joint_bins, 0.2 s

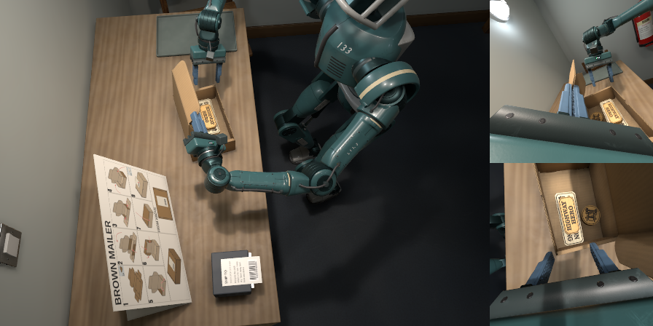R joints 88 47 -85 105 89 -69 147, 503 -130 972, 24 34 -91, 97 -4 24, 69. L joints 64 28 -40 60 135 -75 64, 589 88 1112, -1 -100 0, -73 1 -69, 2. Torso joints 373. Base. Camera 647 688 2083, -13 -39 -91, -94 33 0

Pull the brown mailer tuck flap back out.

132 100 122 111 125 131 141 159 129 128 128 127 128 127 128 2 127 128 128 128
